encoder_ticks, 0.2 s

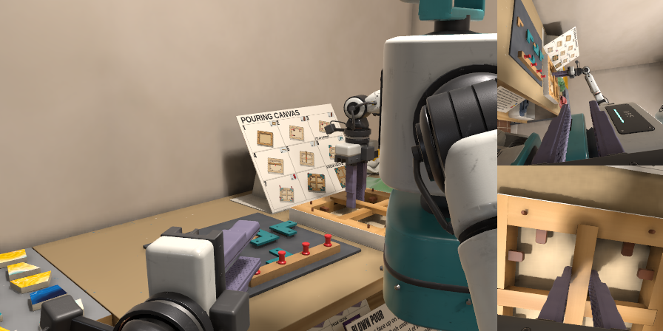R joints 81 106 -98 91 -87 73 15, 253 -638 42, 0 1 -100, -51 -86 -1, 27. L joints -17 36 33 117 137 -97 -155, 270 227 251, 0 -100 0, 1 0 100, 30. Torso joints 356. Base. Camera 104 704 458, 31 -92 -23, -95 -32 -2
2966,3259,930,3089,1054,2876,2219,27,1853,2461,2423,3379,3610,945,281,30,356,0,0,2048

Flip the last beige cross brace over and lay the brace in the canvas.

2962,3255,920,3083,1057,2865,2216,0,1853,2461,2423,3380,3610,945,281,30,355,0,0,2048
